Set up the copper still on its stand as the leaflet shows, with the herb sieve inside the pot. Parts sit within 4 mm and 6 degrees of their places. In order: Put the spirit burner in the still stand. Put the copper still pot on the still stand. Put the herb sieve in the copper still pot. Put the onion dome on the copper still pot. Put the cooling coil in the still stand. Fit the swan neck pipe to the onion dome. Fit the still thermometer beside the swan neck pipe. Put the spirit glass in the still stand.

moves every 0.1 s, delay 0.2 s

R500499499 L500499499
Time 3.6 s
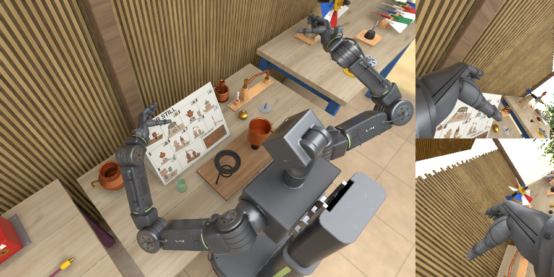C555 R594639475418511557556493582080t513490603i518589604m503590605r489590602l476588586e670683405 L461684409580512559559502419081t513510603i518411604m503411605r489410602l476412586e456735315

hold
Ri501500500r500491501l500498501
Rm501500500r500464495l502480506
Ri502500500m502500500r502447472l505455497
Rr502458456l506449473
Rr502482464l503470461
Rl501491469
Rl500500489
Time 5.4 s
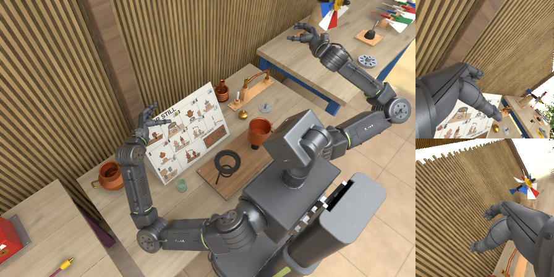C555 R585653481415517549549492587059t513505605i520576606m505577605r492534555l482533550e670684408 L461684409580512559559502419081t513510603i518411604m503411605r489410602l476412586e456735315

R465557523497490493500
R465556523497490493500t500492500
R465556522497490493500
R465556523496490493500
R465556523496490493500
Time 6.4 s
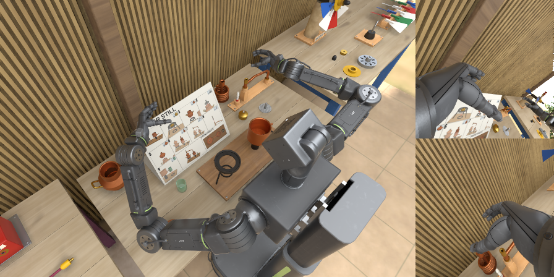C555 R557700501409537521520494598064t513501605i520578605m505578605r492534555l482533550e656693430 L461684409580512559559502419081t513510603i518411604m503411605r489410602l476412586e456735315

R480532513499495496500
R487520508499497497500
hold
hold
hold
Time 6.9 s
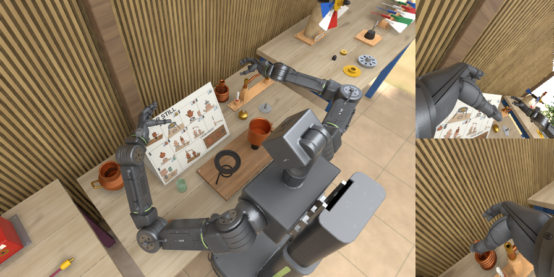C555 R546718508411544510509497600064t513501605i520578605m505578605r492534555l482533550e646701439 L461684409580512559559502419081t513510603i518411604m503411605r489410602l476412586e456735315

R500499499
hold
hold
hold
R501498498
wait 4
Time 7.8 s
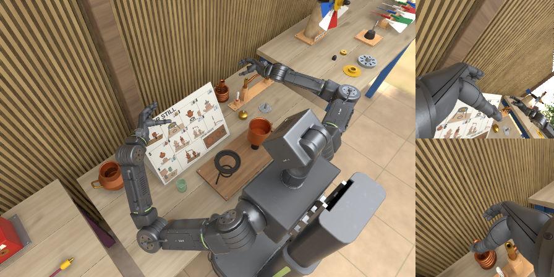C555 R546718508411545510509497600064t513501605i520578605m505578605r492534555l482533550e646701439 L461684409580512559559502419081t513510603i518411604m503411605r489410602l476412586e456735315

B496500500
B485499500
R501498497 L502499497 B471498500
B458497500
B448497500
B441496500
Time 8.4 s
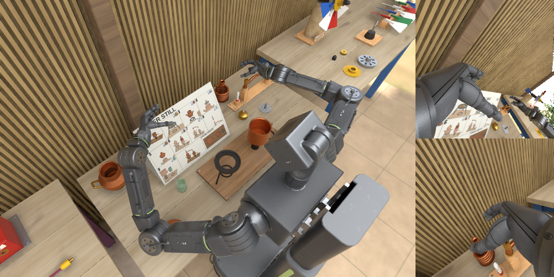C555 R551718502411545509509497600064t513501605i520578605m505578605r492534555l482533550e654701431 L466684404580512559559501419081t513510603i518411604m503411605r489410602l476412586e463735307

B438496500
B439496500
B445497500
B454497501
B466498501
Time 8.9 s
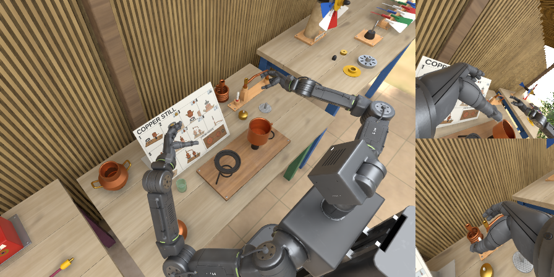C555 R574718480411544510509497600064t513501605i520578605m505578605r492534555l482533550e676701409 L490684381580512559559502419081t513510603i518411604m503411605r489410602l476412586e486735285

B480499500
hold
hold
hold
hold
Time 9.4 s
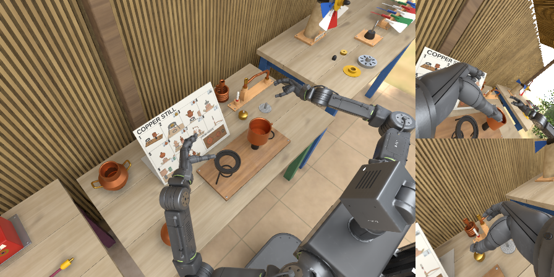C555 R583718471411544510509497600064t513501605i520578605m505578605r492534555l482533550e682701403 L499684372580512559559502420081t513510603i518411604m503411605r489410602l476412586e493735279

hold
hold
hold
hold
R498506501
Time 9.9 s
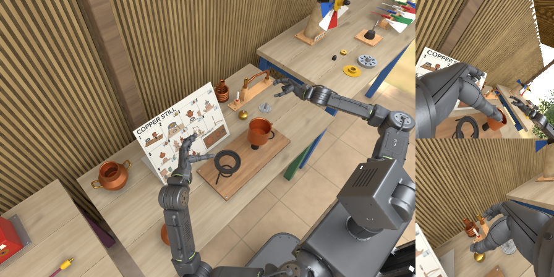C555 R583718471411544510509497600064t513501605i520578605m505578605r492534555l482533550e683701403 L498684372580512559559502419081t513510603i518411604m503411605r489410602l476412586e493735278

R495515502500499499500
R490529506500498498500
R486540509499496498500
R483551512499496498500
R481558513499495497500
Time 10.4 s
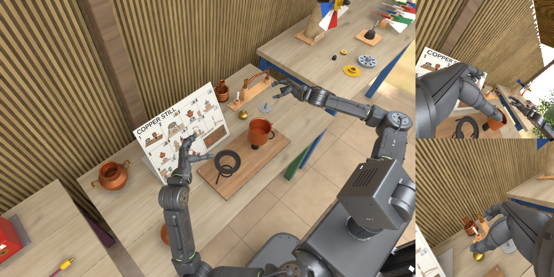C555 R581722472411545509508497600064t513501605i520578605m505578605r492534555l482533550e681703404 L498684372580512559559502419081t513510603i518411604m503411605r489410602l476412586e493735278

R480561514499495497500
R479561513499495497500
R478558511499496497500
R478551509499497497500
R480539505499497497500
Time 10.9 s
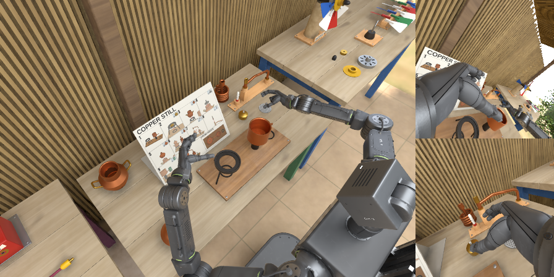C555 R573748478413549500500499600064t513501605i520578605m505578605r492534555l482533550e667714409 L498684373580512559559502419081t513510603i518411604m503411605r489410602l476412586e493735278

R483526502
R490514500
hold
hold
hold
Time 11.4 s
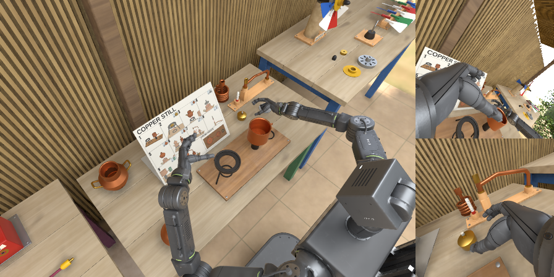C555 R566761480414551497496500600064t513501605i520578605m505578605r492534555l482533550e659718411 L498684373580512559559502419081t513510603i518411604m503411605r489410602l476412586e493735278

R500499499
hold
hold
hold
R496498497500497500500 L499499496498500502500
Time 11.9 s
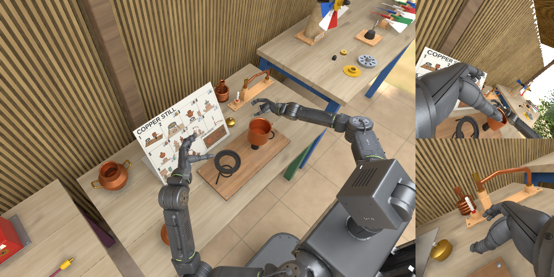C555 R566762480414551497496500600064t513501605i520578605m505578605r492534555l482533550e658719411 L498684373580512559559502419081t513510603i518411604m503411605r489410602l476412586e493735278

R492496496500495500500 L496498493496499505500
R487493496500492500500 L493497490493499508500
R485491496501491500500e471456515 L491496488491498510500
R484489498501489500500e463453513 L490496485489498513500
R482490497501486499500e456461509 L488495483487498515500e485467484
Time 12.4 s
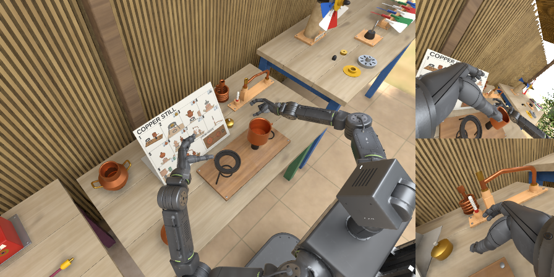C555 R562761479414551491490501599064t513501605i520578605m505578605r492534555l482533550e653709415 L497684371578519559560501420081t513510603i518411604m503411605r489410602l476412586e491731277

R480494496501483499500e453475506 L487494481485498517500e483457478
R481501495500483498500e457492502 L486494480484497518500e484452474
R484507495500485498500e465506500 L485494479484497519500e487450474
R488509495500489499500 L485494480484497519500e491452476
R493508496500493500500 L486494480484497519500e494455480
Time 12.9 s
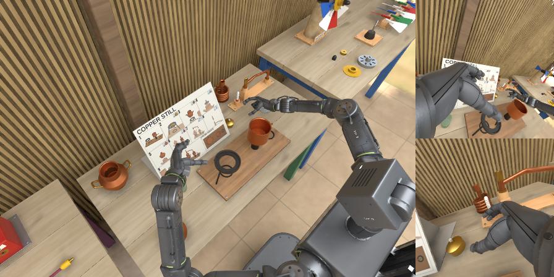C555 R554759478418551475470499595064t513501605i520578605m505578605r492534555l482533550e637700418 L491683364569547555562500422081t513510603i518411604m503411605r489410602l476412586e484715268

L486494480484497519500e496456485
R499502498 L486495480484497518500e498462487
Re497503500 L487495482485497517500e500467492
L489496485487498514500e501472493
L492497488490498511500e501478496
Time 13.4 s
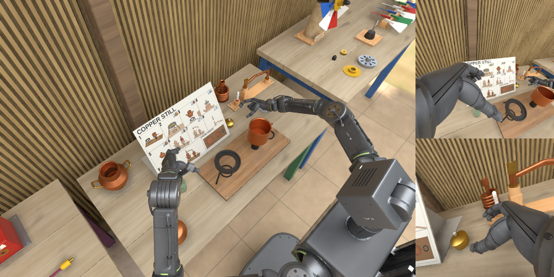C555 R552761477420551468462500593064t513501605i520578605m505578605r492534555l482533550e633703417 L485682357553572545565500424081t513510603i518411604m503411605r489410602l476412586e483700262

L495498492493499508500e501485497
Le501490497
L500499498
hold
hold
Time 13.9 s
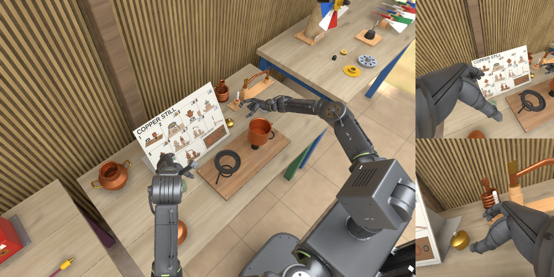C555 R552761477420551468462500593064t513501605i520578605m505578605r492534555l482533550e633703417 L481682352539585535567500426081t513510603i518411604m503411605r489410602l476412586e483691259

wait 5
L501499498
hold
hold
hold
L501499499
hold
hold
R502494494
R504489488500499500500e518491500
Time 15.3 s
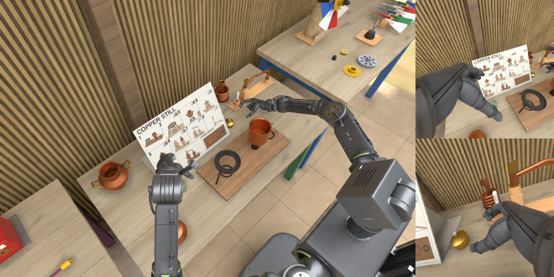C555 R552761477420551468463500593064t513501605i520578605m505578605r492534555l482533550e633703417 L481681352539585535567500426081t513510603i518411604m503411605r489410602l476412586e483691259

R506479479e531485501
R508471471500498500500e538482501
R508465466500497500500e540476497
R508465465
R507471471
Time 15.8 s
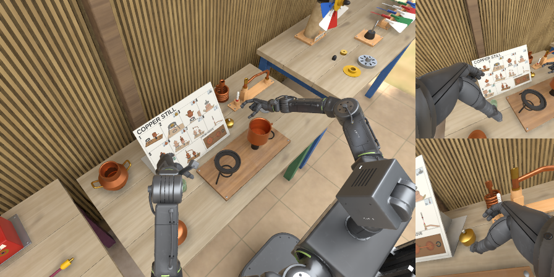C555 R554754469421552467461500592064t513501605i520578605m505578605r492534555l482533550e645697417 L481681352539585535567500426081t513510603i518411604m503411605r489410602l476412586e483691259

R505479478500498500500
R504488487
R502494493
hold
hold
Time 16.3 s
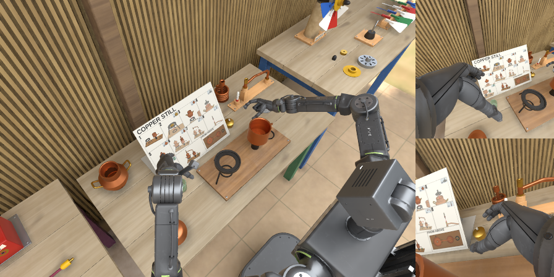C555 R555746461422552466459500591064t513501605i520578605m505578605r492534555l482533550e654691416 L481681352539585535567500426081t513510603i518411604m503411605r489410602l476412586e483691259

hold
B501496500
B505486500
B510472500
B514459500
B517449500
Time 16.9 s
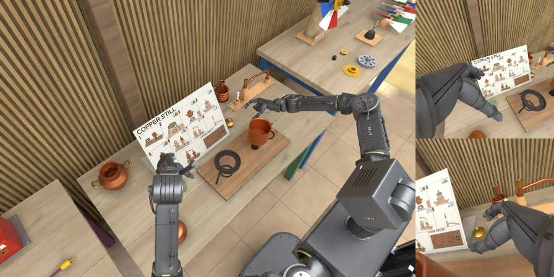C555 R557745463422552465459499591064t513501605i520578605m505578605r492534555l482533550e656691421 L482681354540585536567500426081t513510603i518411604m503411605r489410602l476412586e486691265

B519445500
B518447500
B516454499
B512465499
B507479500
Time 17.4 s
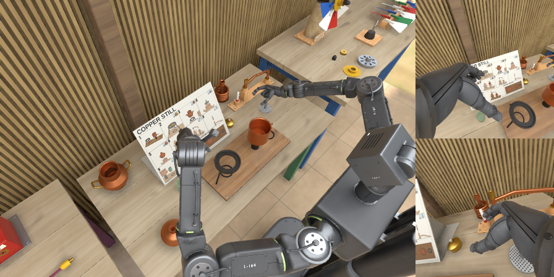C555 R571746489422551465459500591064t513501605i520578605m505578605r492534555l482533550e670691446 L497681381539585535567500426081t513510603i518411604m503411605r489410602l476412586e500691289

hold
hold
hold
hold
hold
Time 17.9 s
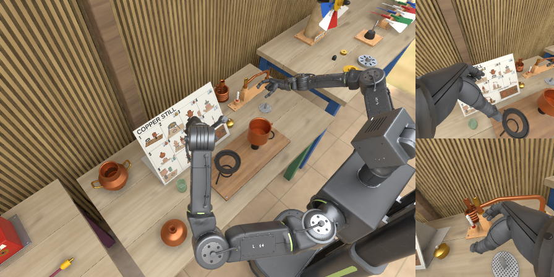C555 R575745495422552465459500591064t513501605i520578605m505578605r492534555l482533550e673691450 L500681387539585535567500426081t513510603i518411604m503411605r489410602l476412586e502691294

hold
hold
hold
hold
hold
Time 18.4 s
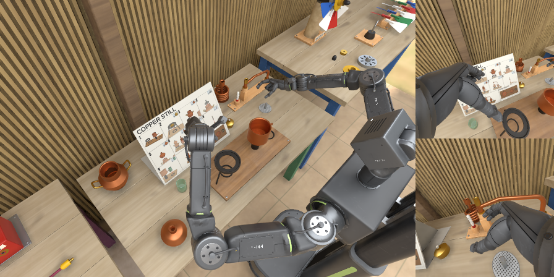C555 R575745496422552465459500591064t513501605i520578605m505578605r492534555l482533550e673691451 L501681387539585535567500426081t513510603i518411604m503411605r489410602l476412586e502691294

R496501496500499500500
R489504491
R479507484500497500500
R471511478500496500500
R463514473500495500500
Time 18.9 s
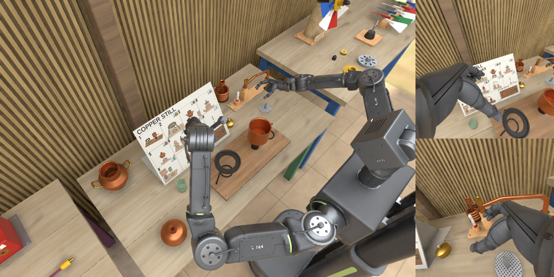C555 R572747493422552464458500591064t513501605i520578605m505578605r492534555l482533550e672692451 L501681387539585535567500426081t513510603i518411604m503411605r489410602l476412586e502691294

R457517469500495500500
R454518467500495500500
R454519466500494500500
R458520470500495500500
R465521474500495501500
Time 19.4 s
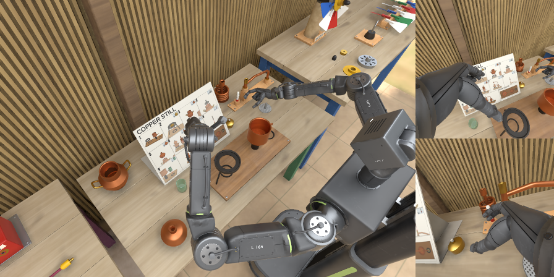C555 R557753483425552459452500588064t513501605i520578605m505578605r492534555l482533550e663698452 L501681387539585535567500426081t513510603i518411604m503411605r489410602l476412586e502691294

R474519481
R483516487500497501500
R491510493
hold
R500501498500500500500
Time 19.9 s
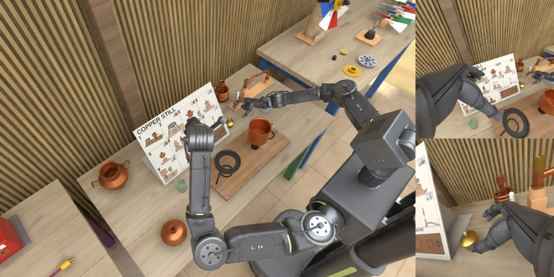C555 R544761475427551454447500585064t513501605i520578605m505578605r492534555l482533550e652707452 L500681387539585535567500426081t513510603i518411604m503411605r489410602l476412586e502691294

hold
R501499499
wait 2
R497503497
R493508494
R487515490
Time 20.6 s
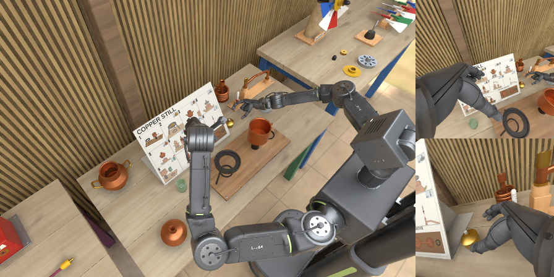C555 R543761474427551454447500585064t513501605i520578605m505578605r492534555l482533550e651708452 L500681387539585535567500426081t513510603i518411604m503411605r489410602l476412586e502691294

R483520487
R481521485
R481519486
R484515488
R487511490
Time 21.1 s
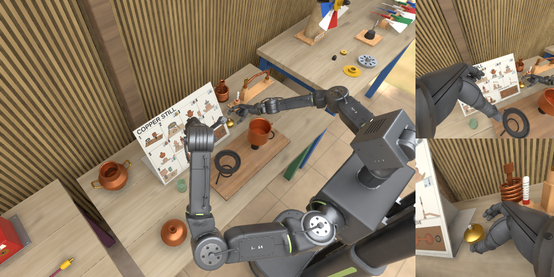C555 R537769470428552454447500585064t513501605i520578605m505578605r492534555l482533550e645716449 L500681387539585535567500426081t513510603i518411604m503411605r489410602l476412586e502691294

R492507493
hold
hold
hold
Rt500502500i500496500m500497500
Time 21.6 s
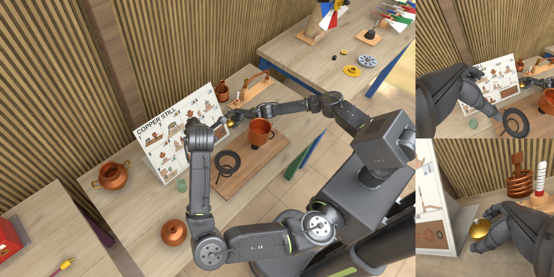C555 R533772467427551454447500585064t513501605i520578605m505578605r492534555l482533550e642719448 L500681387539585535567500426081t513510603i518411604m503411605r489410602l476412586e502691294

Rt500504500i500494500m500495500
Ri500494500m500495500
Rt500504500i500494500m500495500
Rt500504500i500494500m500495500
Ri500495500m500495500
Rt500504500i500500501m500495500
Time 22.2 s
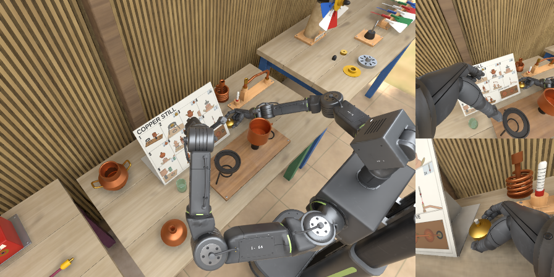C555 R533772467427552454447500585051t513506605i520569605m505570605r492534555l482533550e642719448 L500681387539585535567500426081t513510603i518411604m503411605r489410602l476412586e502691294

Rt500504500i500501500m500495500
Rt500499500i500501500m500498500
Rt500504499i500497499m500497499
Rt500511499i500494499m500495498r500500498l500500498
Rt501516498i499492499m500493498l501500498
Rt501515499r500500497
Rt501516498i499492499m500491498l501501498
Rr500500498
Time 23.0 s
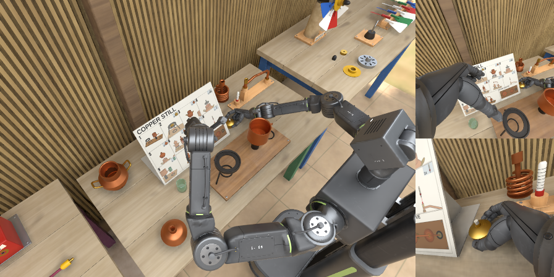C555 R533772467427551454447500585044t513509604i519566605m505566605r492534553l483533548e642719448 L500681387539585535567500426081t513510603i518411604m503411605r489410602l476412586e502691294

Rr500500498l500500498
Rr500500498l500500498
hold
Rr500500498l500500498
hold
hold
R501499500r500501498l500501499
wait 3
R501490500
R502481499
